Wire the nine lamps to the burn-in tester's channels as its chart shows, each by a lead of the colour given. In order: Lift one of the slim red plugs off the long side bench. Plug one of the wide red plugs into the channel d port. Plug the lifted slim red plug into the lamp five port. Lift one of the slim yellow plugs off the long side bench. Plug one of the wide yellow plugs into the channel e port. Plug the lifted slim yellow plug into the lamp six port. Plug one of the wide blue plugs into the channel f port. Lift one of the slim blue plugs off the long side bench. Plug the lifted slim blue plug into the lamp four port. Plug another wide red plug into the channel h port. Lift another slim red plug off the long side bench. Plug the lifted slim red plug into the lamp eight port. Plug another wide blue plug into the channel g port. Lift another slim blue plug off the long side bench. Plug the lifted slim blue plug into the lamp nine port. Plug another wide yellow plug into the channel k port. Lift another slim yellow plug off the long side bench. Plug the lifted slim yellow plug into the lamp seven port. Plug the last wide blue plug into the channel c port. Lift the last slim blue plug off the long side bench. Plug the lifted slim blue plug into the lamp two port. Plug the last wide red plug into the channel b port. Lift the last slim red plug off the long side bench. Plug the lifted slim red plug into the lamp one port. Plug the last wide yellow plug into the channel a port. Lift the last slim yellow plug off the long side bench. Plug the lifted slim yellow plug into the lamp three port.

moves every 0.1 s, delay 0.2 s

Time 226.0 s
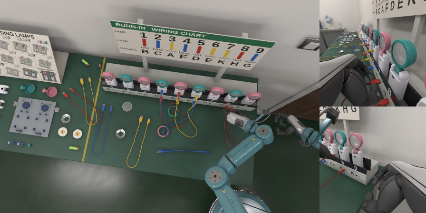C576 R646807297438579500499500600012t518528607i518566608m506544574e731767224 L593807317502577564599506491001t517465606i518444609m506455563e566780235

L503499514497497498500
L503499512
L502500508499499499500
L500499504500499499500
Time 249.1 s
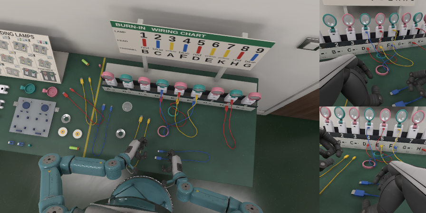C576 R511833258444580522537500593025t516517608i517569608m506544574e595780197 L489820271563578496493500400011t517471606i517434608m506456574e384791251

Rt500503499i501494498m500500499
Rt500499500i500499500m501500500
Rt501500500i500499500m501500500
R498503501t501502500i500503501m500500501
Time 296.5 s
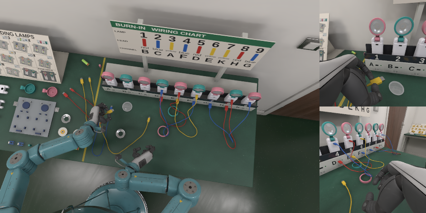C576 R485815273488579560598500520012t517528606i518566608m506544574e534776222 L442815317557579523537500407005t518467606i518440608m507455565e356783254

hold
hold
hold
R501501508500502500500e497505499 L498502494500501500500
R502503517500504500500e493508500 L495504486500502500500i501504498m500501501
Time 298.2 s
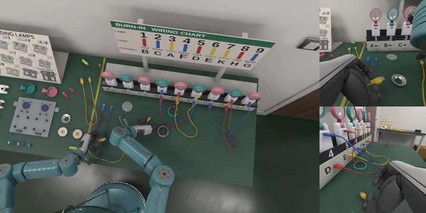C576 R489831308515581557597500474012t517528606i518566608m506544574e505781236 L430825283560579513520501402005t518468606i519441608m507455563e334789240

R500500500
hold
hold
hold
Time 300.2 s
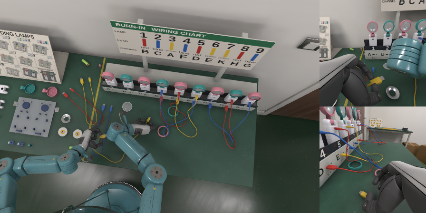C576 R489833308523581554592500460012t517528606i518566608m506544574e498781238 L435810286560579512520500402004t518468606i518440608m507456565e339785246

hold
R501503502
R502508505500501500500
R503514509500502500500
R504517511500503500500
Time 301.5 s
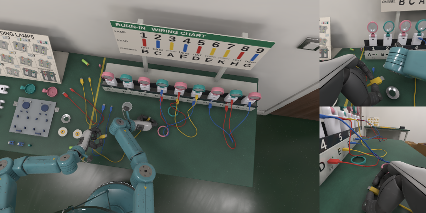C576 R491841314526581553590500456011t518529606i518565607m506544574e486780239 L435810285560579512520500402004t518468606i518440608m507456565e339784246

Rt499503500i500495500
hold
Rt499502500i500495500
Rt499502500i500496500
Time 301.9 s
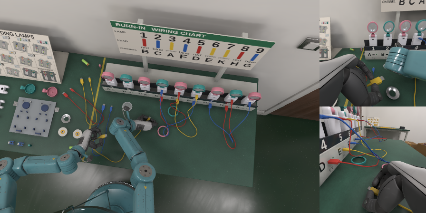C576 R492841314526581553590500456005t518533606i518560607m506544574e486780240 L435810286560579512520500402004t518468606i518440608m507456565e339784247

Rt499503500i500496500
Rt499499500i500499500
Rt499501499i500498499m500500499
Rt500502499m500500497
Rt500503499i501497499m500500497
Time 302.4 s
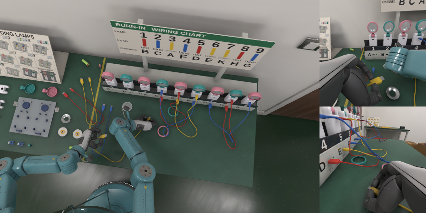C576 R492841314526581553590500456003t518533606i518558607m506544573e486780240 L435810286560579512520500402004t518468606i518440608m507456565e339784247

R500503500m500500497
R500500500t499503499m500500497
R500494500
R500484500i500496499m500500497
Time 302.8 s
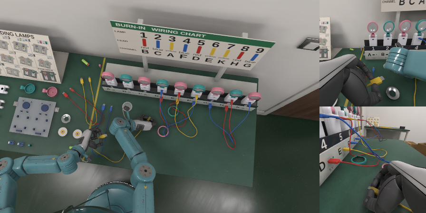C576 R492841314526581553590500456002t519534606i519558607m506544570e486780240 L435810286560579512520500402004t518468606i518440608m507456565e339784247

R500479500i500497499m500500497
R500480500t500501500i500498500
R501487500i500498499m500501500
R500494500m500500501
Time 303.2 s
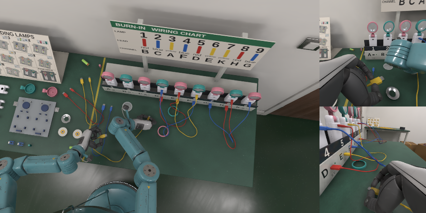C576 R492833314526581553590500457002t518534606i519557608m506544566e491779240 L435810286560579512520500402004t518468606i518440608m507456565e339784247

Rm500500502
hold
hold
R500493500500499500500 L500492500
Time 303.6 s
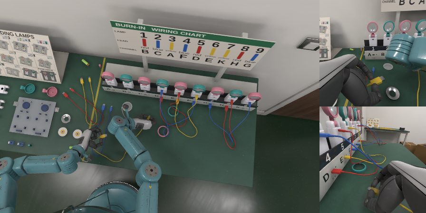C576 R492832314526581553590500456002t518534606i518557608m506544567e492779240 L435810286560579512520500402004t518468606i518440608m507456565e339784247

R500483500500497500500e515494502 L500482500m500500502
R501468500500494500500e525489503 L500465500t499500500
R501456500500492500500e529485503 L500450500
R501446500500490500500e529481503 L501440500m500500501
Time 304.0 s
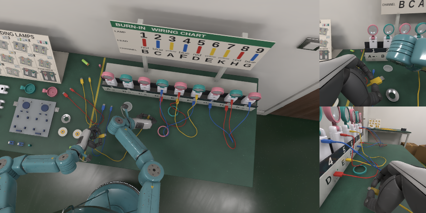C576 R491827314524581554591500460002t518534606i518557608m506544568e495778241 L435804286560579512520500402004t518468606i518440608m507456566e339783248

R501443500500489500500t501502499e527478503 L501438501t500499499
R501443502500488500500t501503499i501497498m500500499e524475503 L503447509500497500500i500502499
R501445504500487500500m500500498e523471503 L506460519500495500500
R502449508501483500500e524471501 L509479532500492501500
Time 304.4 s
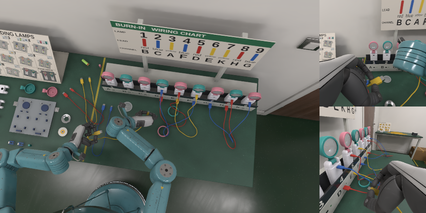C576 R491800315514581558597500476002t518534606i519557608m506544568e510767242 L435777287560579513522500402005t518468606i518440607m507456567e345770258

R502454512501480500500t500501499i500498499e524475498 L511494540500489500500m500500501
R503459515501479500500m500500501e522479496 L510502534500490500500
R502464515502480500500e520482494 L506504523501493500500i500503499
R502474511502485500500e515487495 L502503512m500500499
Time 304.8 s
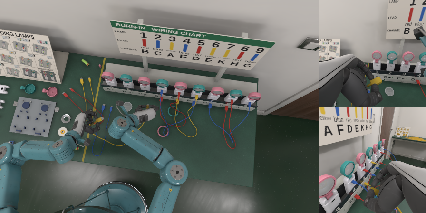C576 R492780319498580560600500504002t518534606i519557608m506544566e519756242 L439772302558579520534499406005t518468606i518440607m507456568e354765262

R501484507501490500500
R500493504
hold
R500500500 Lm500500501
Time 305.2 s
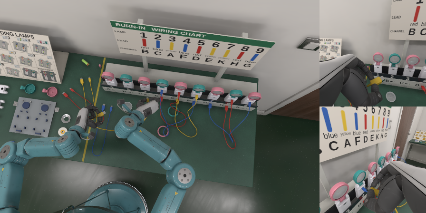C576 R492772323488579560598500520002t518534606i518557608m506544567e524752240 L440773305557579523537500407005t518468606i518440608m507456567e355765262

hold
L500500500
B500499500
B500497500
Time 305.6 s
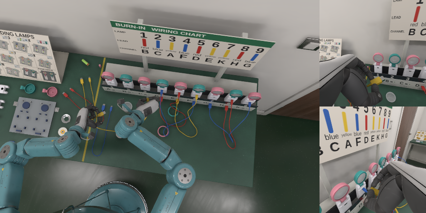C576 R492772323488579560598500520002t518534606i518557608m506544567e524752240 L440773305557579523537500407005t518468606i518440608m507456568e355765262

B501493500
B501487500
B501482500
B501477500
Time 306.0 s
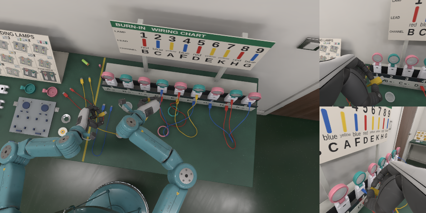C576 R495772323488579560598499520002t518534606i518557608m506544567e527752240 L443773305557579523537500407005t518468606i518440608m507456568e359765262

R501500500500499500500 B502472500
B503467500
B503463499
B503459499
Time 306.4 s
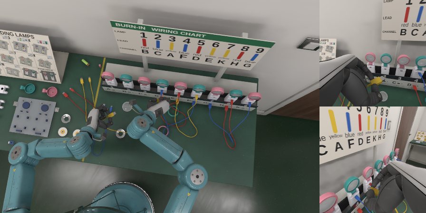C576 R507772322488579560598499520002t518534606i518557608m506544567e539752239 L455773304557579523537500407005t518468606i518440608m507456568e371765261

B503455500
B503451500
B503447499
B504443499
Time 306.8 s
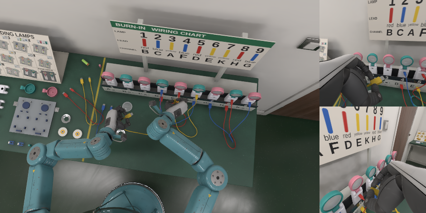C576 R524772321488579560598499520002t518534606i518557608m506544567e554752238 L472773302557579523537500407005t518468606i518440608m507456568e385765261

B504440500
R500500500 B504438500
B504436499
B505433499
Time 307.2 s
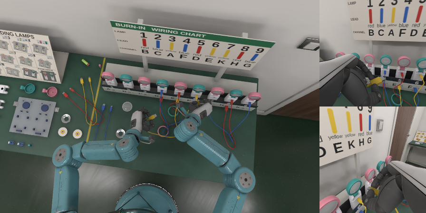C576 R551772319488579560598500520002t518534606i518557608m506544567e579752236 L499773300557579523537500407005t518468606i518440608m507456568e411765259

B505431499
B505430499
B505429500
B505428500
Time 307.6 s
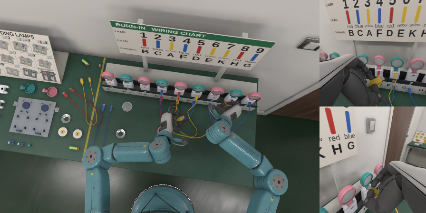C576 R582772316488579560598500520002t518534606i518557608m506544567e609752233 L530773298557579523536500407005t518468606i518440608m507456568e441765257

B505428499
B505428499
B505428499
B505429499
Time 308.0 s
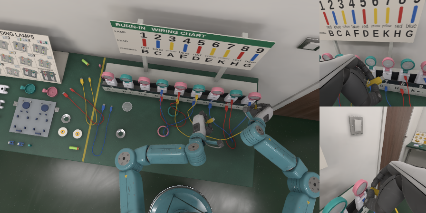C576 R618772313488579560598500520002t518534606i518557608m506544567e650752230 L566773295557579522536500407005t518468606i518440608m507456568e481765254

B504431500
B504432500
B505434499
B505436499
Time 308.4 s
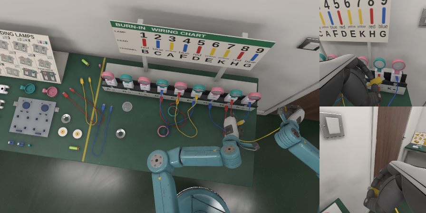C576 R650772310488579560598500520002t518534606i518557608m506544567e681752227 L598773293557579522536500407005t518468606i518440608m507456568e513765251

B504439499
B504442500
B504445500
B503448499
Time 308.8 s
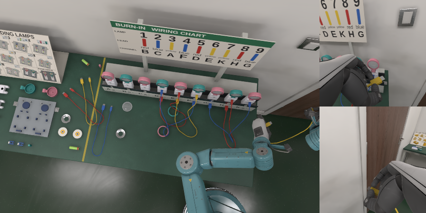C576 R675772308488579560598500519002t518534606i518557608m506544567e703752225 L623773291557579522536500407005t518468606i518440608m507456568e535765250

B503452499
B503456500
B503460500
B502465500
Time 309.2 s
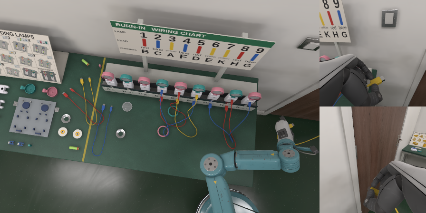C576 R698772306488579560598500519002t518534606i518557608m506544567e726752223 L646773289557579522536500407005t518468606i518440608m507456568e558765248

B502470500
B502474499
B502479499
B501484500
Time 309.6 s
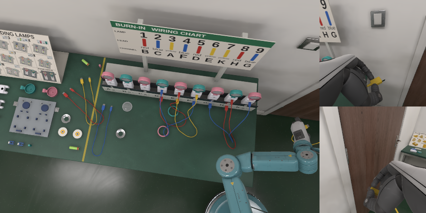C576 R714772305489579560598500519002t518534606i518557608m506544567e745752222 L662773287557579522536500407005t518468606i518440608m507456568e577765246

B501490500
B500495500
hold
hold
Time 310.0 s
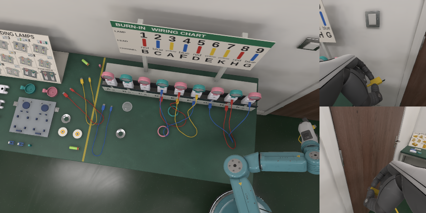C576 R720772304489579560598500519002t518534606i518557608m506544567e750752221 L667773287557579522536500407005t518468606i518440608m507456568e582765246

hold
hold
hold
R497501500500500503500 L494502502500497500500
R493502500501501507500 L485504504500492501500
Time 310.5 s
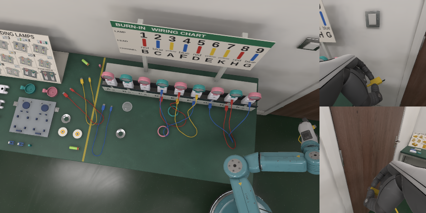C576 R719772304489579560598500519002t518534606i518557608m506544567e750752221 L667773287557579522536500407005t518468606i518440608m507456568e582765246

R487505499501501514500 L473509507499486501500
R482507499502502520500 L463515510499481501500
R478510499502502524500 L456524512499477502500e485509493
R476511499502502526500 L455533513498476502500e486511492
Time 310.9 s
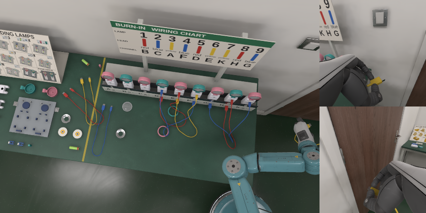C576 R716773304481577561598510518002t518534606i518557608m506544567e750754221 L661775289554579528546500411005t518468606i518440608m507456568e580767245

R476512499503502527500 L456540513498476502500t501499499i500502499e487515490
R476513499503503527500 L457544513499476502500e489518488
R476514498502503526500 L459547512499478503500e492518488
R475516498502502526500 L461549511499479502500e494518488
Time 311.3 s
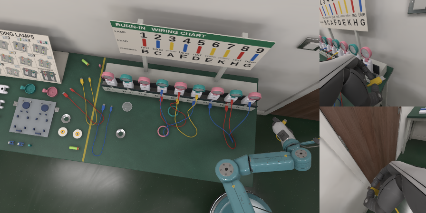C576 R705777304456562565588545516002t518534606i518557608m506544567e749762219 L641788295540581542573500432005t518468606i518440608m507456568e574772242

R474518499503502527500 L465552510499481502500e497518488
R474518499503502527500e488537485 L468554510499483502500e501518488
R474518499503502527500e479544482 L473551511499485502500e505516491
R474518499503502526500e472546479 L478545513500487501500i501503498m500500499e509513494
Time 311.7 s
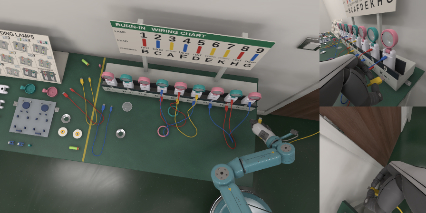C576 R692784304437535570561578516002t518534606i518557608m506544567e746778213 L622812301521583552592501460005t519468606i518440608m507456568e571782235

R474519499503503526500m500500501e467543477 L486533515500491501500t499497499i501504499e511508498
R473520499503503526500t500502500i500497499e468537476 L493522516500495500500i501505499m500500498e512503501
R473521499503502527500t501502499i501497498m500500499 L499512514m500500497
R472522498503502527500t501503499i501496498m500500498 L501505510t500496498
